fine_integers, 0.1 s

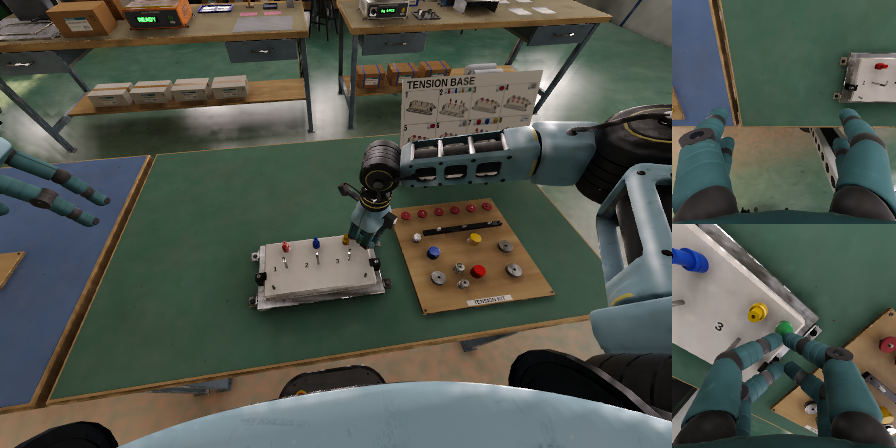R 425 -125 72, 0 0 -100, 65 -76 0, 0, tips 18 -9 130, 19 6 129, -19 7 130, -19 -7 130. L 378 362 310, 0 0 -100, 0 -100 0, 112, tips 19 66 131, 19 -66 131, -19 -66 131, -19 66 131. Base. Camera 125 -9 569, 57 -8 -82, -13 -99 0
42535,-12520,7224,-29450,-10849,63,0,1814,-897,13004,1857,646,12930,-1857,722,12967,-1857,-736,12962,37820,36191,31047,-31415,-3,30,11170,1856,6611,13104,1857,-6610,13103,-1857,-6609,13103,-1857,6614,13101,0,0,0

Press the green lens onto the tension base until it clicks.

42518,-12534,6284,-29453,-10855,49,698,1815,-1179,13154,1857,1169,13186,-1857,1127,13138,-1857,-1163,13132,37818,36187,31049,-31408,-2,36,11170,1856,6611,13104,1857,-6610,13103,-1857,-6609,13103,-1857,6615,13101,-14,-20,1
